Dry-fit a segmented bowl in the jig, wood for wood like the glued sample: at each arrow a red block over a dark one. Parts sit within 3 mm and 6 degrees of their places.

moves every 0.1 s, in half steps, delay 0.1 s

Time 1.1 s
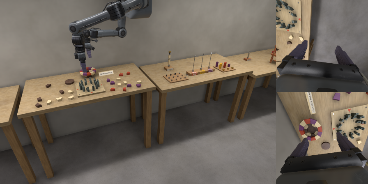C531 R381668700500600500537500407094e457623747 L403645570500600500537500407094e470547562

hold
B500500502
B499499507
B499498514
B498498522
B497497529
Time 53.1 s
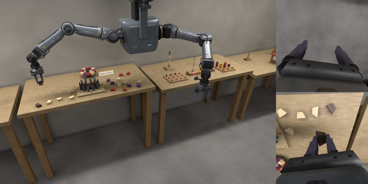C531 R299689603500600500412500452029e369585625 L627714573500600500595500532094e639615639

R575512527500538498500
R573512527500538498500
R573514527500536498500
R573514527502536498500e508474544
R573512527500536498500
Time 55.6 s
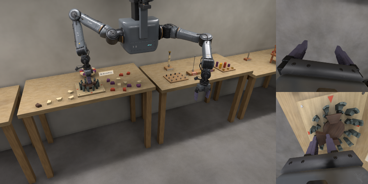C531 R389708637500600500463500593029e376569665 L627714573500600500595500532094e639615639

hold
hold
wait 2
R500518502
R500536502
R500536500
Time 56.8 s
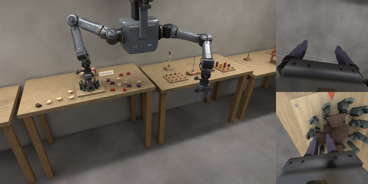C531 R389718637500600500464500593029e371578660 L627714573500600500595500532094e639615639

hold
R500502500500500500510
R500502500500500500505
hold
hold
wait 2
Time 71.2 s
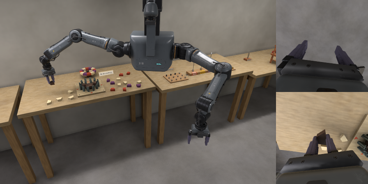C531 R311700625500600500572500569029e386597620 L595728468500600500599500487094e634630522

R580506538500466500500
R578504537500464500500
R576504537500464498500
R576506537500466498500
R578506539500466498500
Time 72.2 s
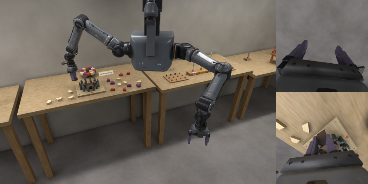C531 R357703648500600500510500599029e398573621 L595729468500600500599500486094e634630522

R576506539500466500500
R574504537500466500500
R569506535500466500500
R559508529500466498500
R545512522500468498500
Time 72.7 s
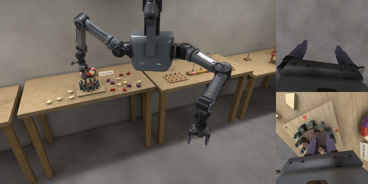C531 R376705657500600500477500597029e398572621 L595729468500600500599500486094e634630522

R527514513500474500500
R512514507500484500500
R504512504500492500500
R500508500
hold
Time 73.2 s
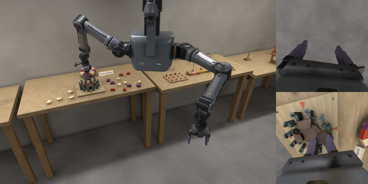C531 R380708660500600500464500593029e397574621 L595729468500600500599500486094e634630522

hold
hold
R500518500
R500536500
R502536500
R500528500
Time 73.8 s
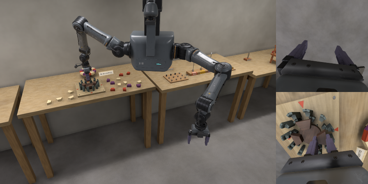C531 R380714659500600500464500593029e394579623 L595729468500600500599500486094e634630522

R500522500
R500516500
hold
hold
R500504500500500500510
R500504500500500500505
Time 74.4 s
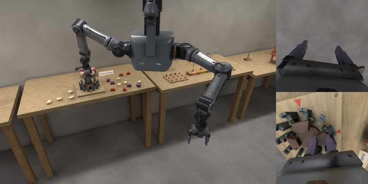C531 R380718659500600500464500593029e392582623 L595729468500600500599500487094e634630522

hold
hold
hold
hold
hold
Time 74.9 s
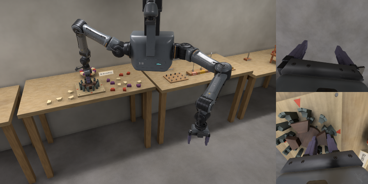C531 R380718659500600500464500593034e392582624 L595729468500600500599500486094e634630522

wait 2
R500486500
R498474498500502500512
R486466489500508500500
R473464477500516500500
R454476460500522500500
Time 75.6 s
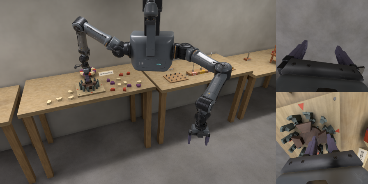C531 R378712658500600500468500595034e394578622 L595729468500600500599500487094e634630522

R438492445500528500500
R433498439500530500500
R431500439500530500500
R431504441500530500500
R433508441500530500500
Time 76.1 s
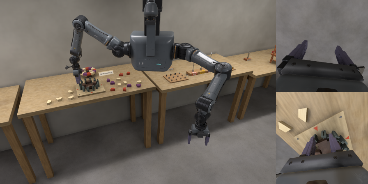C531 R361710642500600500495500600046e396575620 L595729468500600500599500486094e634630522

R436516443500530500500
R440524447500530500500
R454534458500530500500
R469540473500530500500
R485536485500524502500
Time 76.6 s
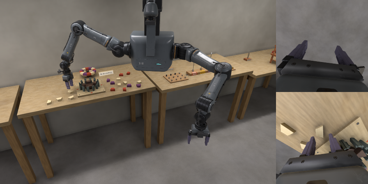C531 R345718628501600500527500596046e390585621 L595729468500600500599500486094e634630522

R494526496500516502500
R498516500500508500500
R500510500
hold
hold
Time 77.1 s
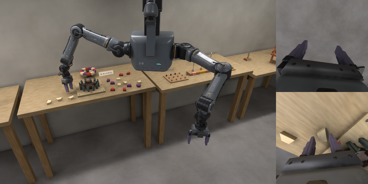C531 R344722627500600500534500594046e389589622 L595729468500600500599500486094e634630522

hold
R498510502
R498522502
R500522502
R502514500
R500506500
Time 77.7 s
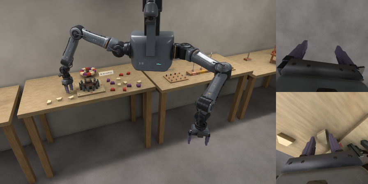C531 R344726627500600500534500594046e388592622 L595729468500600500599500486094e634630522

hold
hold
R500500500500502500475
hold
hold
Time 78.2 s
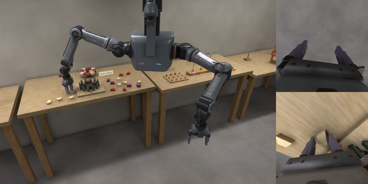C531 R344727627500600500535500594046e387592622 L595729468500600500599500486094e634630522

hold
hold
hold
hold
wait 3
R500492500500500500490
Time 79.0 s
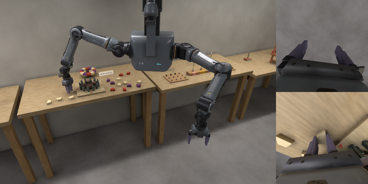C531 R344727627500600500535500594029e387592622 L595729468500600500599500486094e634630522

R500484500
R502472500500510500500
R504462500500520500500
R510454502500528500500
R518450505500536500500
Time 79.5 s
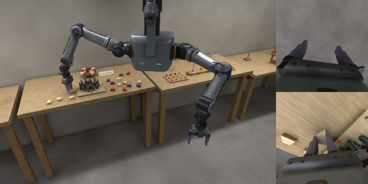C531 R344721627500600500542500591029e390587623 L595729468500600500599500486094e634630522

R528452507500538500500
R536458512500538498500
R543466514500536498500
R547474514500536500500
R551480514500538500500
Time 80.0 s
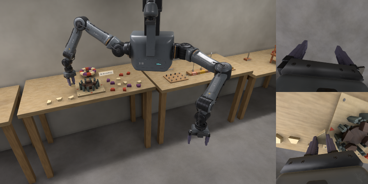C531 R353708630500600500571500571029e397575627 L595729468500600500599500486094e634630522

R553486514500538498500
R553492516500536498500
R555494516500536500500
R555498514500538500500
R555500514500538500500
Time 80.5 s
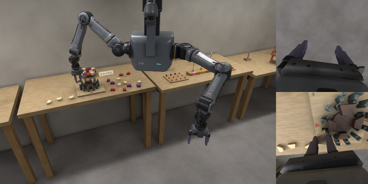C531 R367705634500600500591500541029e405567633 L595729468500600500599500486094e634630522

R555500516500536500500
R553498516500536498500e518486511
R553500514500538498500
R555500514500538500500
R553502514500536500500e516490509
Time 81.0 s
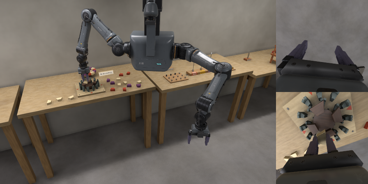C531 R383705639500600500600500505029e410564637 L595728468500600500599500487094e634630522

R551502514500536498500e503490486
R544506512500538498500e489494468
R534508509500536500500e480502461
R520512507500528500500e479508471
R508512504500520500500e483512485
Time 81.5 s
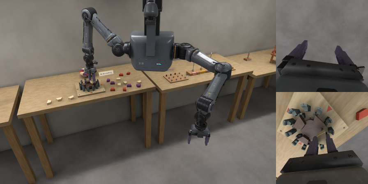C531 R396706642500600500594500467029e409563632 L595728468500600500599500487094e634630522

R502510500500512500500
R500506500
hold
hold
hold
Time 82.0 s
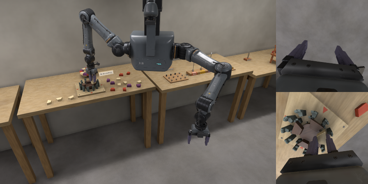C531 R397708643500600500592500460029e407564631 L595729468500600500599500486094e634630522

R500516500
R500530502
R496524504
R494512504
R494514502
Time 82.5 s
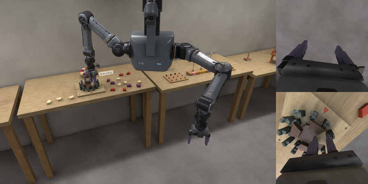C531 R396713643500600500592500460029e404569633 L595729468500600500599500486094e634630522

R498522500
R500520500
R500514500
R500508500
hold
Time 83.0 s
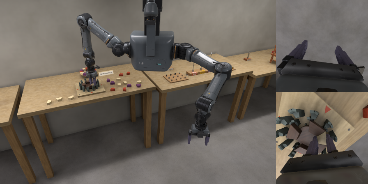C531 R396717643500600500592500460029e401572633 L595729468500600500599500486094e634630522

hold
R500504500500500500510
R500504500500500500503
hold
hold
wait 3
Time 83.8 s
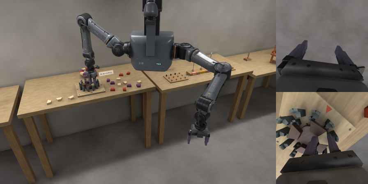C531 R395717643500600500592500460032e401573633 L594729468500600500599500486094e634630522

hold
hold
R502486500
R498472498500502500514
R483466483500506500500
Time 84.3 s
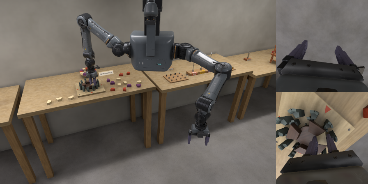C531 R396716643500600500592500460032e403570633 L595729468500600500599500486094e634630522

R465468466500508500500
R446478448500512500500
R431492433500514500500
R425500429500516500500
R425500429500516500500
